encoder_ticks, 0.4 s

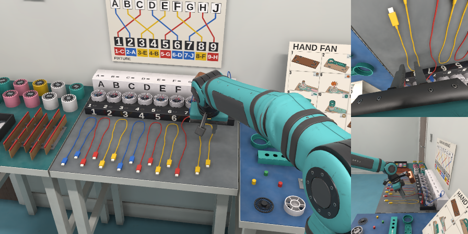R joints 12 -3 115 -13 48 32, 660 -167 865, 31 -24 -92, 60 80 0, 24. Base. Camera -111 387 1607, 70 -39 -59, -49 -87 0
2187,2014,3356,1900,2590,2410,24,0,0,2048

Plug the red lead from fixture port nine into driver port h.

2166,2045,3295,2041,2827,2353,24,0,0,2048
